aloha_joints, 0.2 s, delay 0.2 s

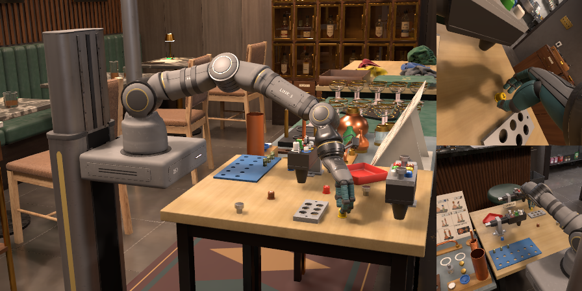R joints -14 69 -40 55 6 43 59, 659 -133 22, 0 0 -100, 50 -87 0, 26, tips 12 20 105, 20 58 105, 5 59 106. Torso joints 519. Base. Camera 857 -1341 488, -38 89 -25, 92 38 -3
[-0.237, 1.200, -0.693, 0.963, 0.107, 0.745, 1.038, 0.32, 0.012, 0.020, 0.105, 0.020, 0.058, 0.105, 0.005, 0.059, 0.106, 0.519, 0.000, 0.000, 0.000]

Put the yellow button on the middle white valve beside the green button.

[-0.234, 1.221, -0.690, 0.957, 0.109, 0.732, 1.047, 0.32, 0.013, 0.020, 0.105, 0.020, 0.058, 0.105, 0.005, 0.059, 0.106, 0.519, 0.000, 0.000, 0.000]
